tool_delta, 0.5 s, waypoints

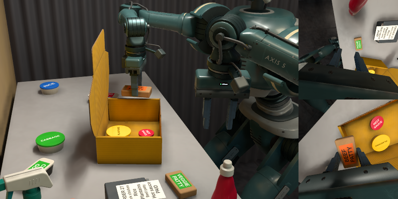R -41 458 1123, 1 100 0, -18 0 -98, 50. L 154 375 722, 0 100 6, -100 -1 4, 40. Base. Camera 577, 0 40 92, 100 0 0

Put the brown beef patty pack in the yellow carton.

R513556503499499480497 L500500501 B500500500
